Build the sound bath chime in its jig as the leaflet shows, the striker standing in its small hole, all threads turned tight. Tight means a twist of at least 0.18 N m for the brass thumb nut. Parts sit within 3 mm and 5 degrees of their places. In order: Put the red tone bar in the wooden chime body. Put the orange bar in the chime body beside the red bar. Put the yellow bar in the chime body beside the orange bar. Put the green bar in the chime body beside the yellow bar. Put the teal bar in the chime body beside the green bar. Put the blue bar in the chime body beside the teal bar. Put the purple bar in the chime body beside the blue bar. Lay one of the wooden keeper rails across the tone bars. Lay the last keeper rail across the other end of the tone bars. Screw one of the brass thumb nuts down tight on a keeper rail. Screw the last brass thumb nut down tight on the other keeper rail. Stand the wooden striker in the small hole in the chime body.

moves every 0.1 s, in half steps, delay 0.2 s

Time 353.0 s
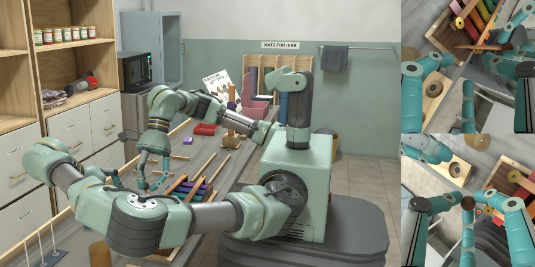C518 R463612493480587454535550579020t500482646i516508647m485509647e499579584 L446616478545570556532429563045t500531646i527484646m474484647e474587401

Rt500496500i503502500m497502500
Rt500495500i504503500m496503500
Rt500494500i506504500m495503500
Ri504503500m496503500
hold
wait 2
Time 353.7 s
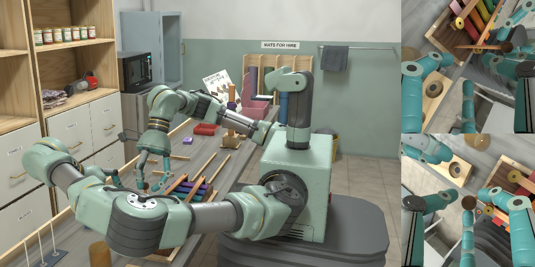C518 R464612493480587454535550579032t500476647i521512647m480512646e499579584 L446616478545570556532429563045t500531646i527484646m474484647e474587401

hold
R504496501
R506490506
R507480511
R509472516
R511468517
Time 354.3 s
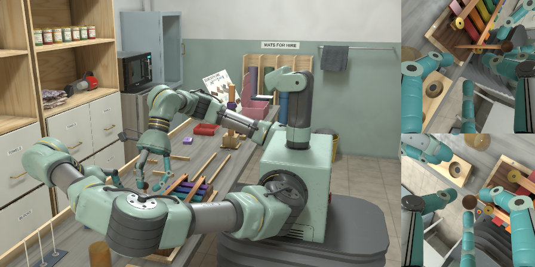C518 R464612494480587454535550579036t500474646i522513647m478513646e499579584 L446616478545570556532429563045t500531646i527484646m474484647e474587401

R511468517
R510470514
R507478511
hold
hold
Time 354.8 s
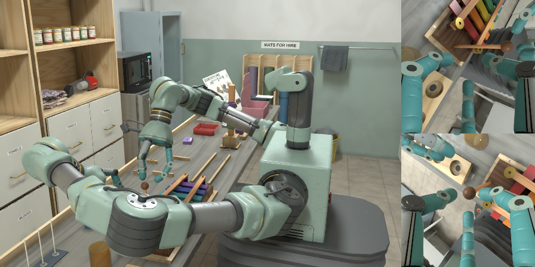C518 R465607496480587454535550579036t500474646i522513647m478513646e501575586 L446616478545570556532429563045t500531646i527484646m474484647e474587401

hold
hold
R507478511t500493500i506504500m494503500
R511460523
R516442539499500502500
R519440555501498504500
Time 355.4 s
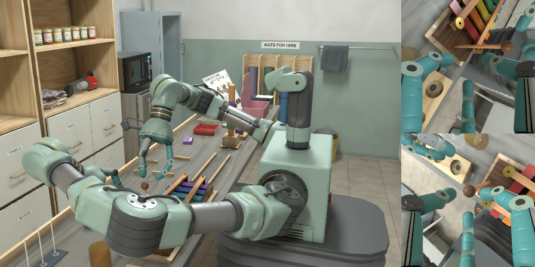C518 R465605498480587454535550579042t500471647i525514647m475514646e502575587 L446616478545570556532429563045t500531646i527484646m474484647e474587401

R521448579502498507500
R519460602502496511500
R519474626502496513500
R517482638503496516500
R517488644505496517500
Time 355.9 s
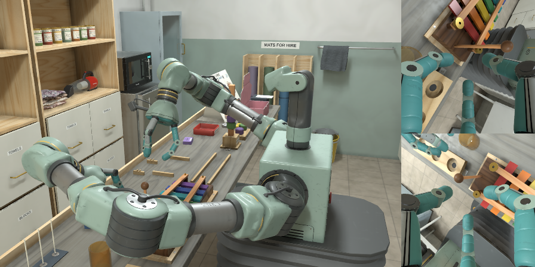C518 R468595511477586454532551580049t500467647i528517647m472516646e508569596 L446616478545570556532429563045t500531646i527484646m474484647e474587401

R518490642505496517500
R518490636505496517500
R517490625504496514500
R513492602504498512500
R509494575504498508500
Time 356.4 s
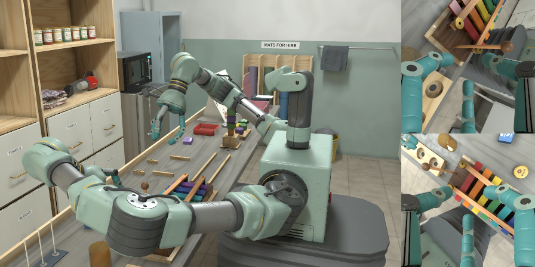C518 R471592539468584456524552582050t500467647i528517647m472516646e523572617 L446616478545570556532429563045t500531646i527484646m474484647e474587401

R507496545
hold
hold
hold
hold
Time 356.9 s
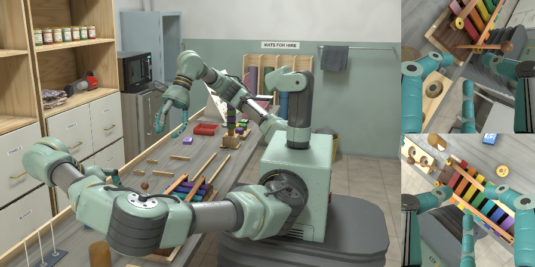C518 R472592552465583457521552583050t500467647i528517647m472516646e532575626 L446616478545570556532429563045t500531646i527484646m474484647e474587401

hold
R502498501499500502500
hold
hold
hold
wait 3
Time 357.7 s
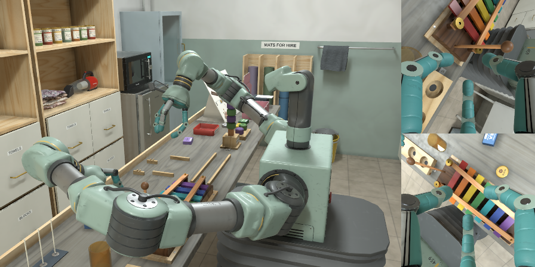C518 R472592552465583457520552583050t500467647i528517647m472516646e532575626 L446616478545570556532429563045t500531646i527484646m474484647e474587401

hold
hold
hold
hold
hold
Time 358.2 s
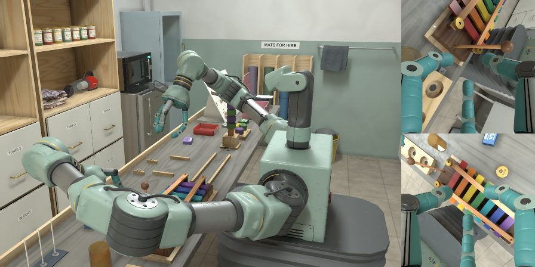C518 R472592552465583457520552583050t500467647i528517647m472516646e532575626 L446616478545570556532429563045t500531646i527484646m474484647e474587401

done
